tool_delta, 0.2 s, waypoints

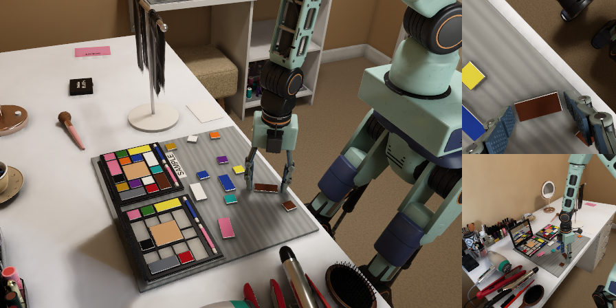R 122 699 806, 0 100 1, 100 0 -8, 69. Base. Camera 732, 3 61 79, 100 -5 0

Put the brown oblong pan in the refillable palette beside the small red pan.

R500499500500499500485 B499500500
